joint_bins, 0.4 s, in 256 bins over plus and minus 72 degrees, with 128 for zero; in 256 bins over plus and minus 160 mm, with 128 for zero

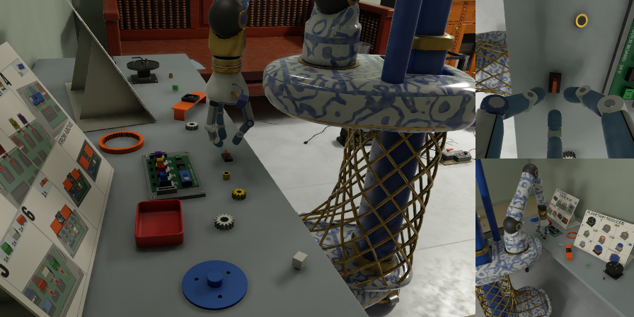R joints -37 33 10 125 -14 23 67, 317 261 48, 0 -1 -100, 99 -15 0, 26, tips 0 -22 147, 18 10 147, -18 10 147. Torso joints 504. Base. Camera 290 1082 427, 0 -89 -46, -100 -1 3

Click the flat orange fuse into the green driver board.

124 135 124 127 129 122 135 47 128 128 128 128 128 128 128 128 128 128 128 128 128
